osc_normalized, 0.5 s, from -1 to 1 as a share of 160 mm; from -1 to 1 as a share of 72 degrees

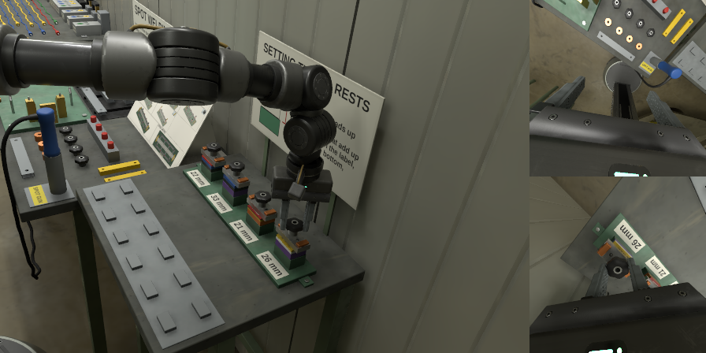R 532 -647 107, 0 0 -100, -62 79 0, 35. L 352 160 350, 0 0 -100, 0 -100 0, 110. Base. Camera -126 -1008 683, 70 48 -53, 61 -79 10

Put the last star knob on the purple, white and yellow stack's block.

[-0.001, 0.000, -0.001, -0.001, 0.000, -0.799, 0.58, 0.000, 0.000, 0.000, 0.000, 0.000, 0.000, -1.00, 0.000, 0.000, 0.000]
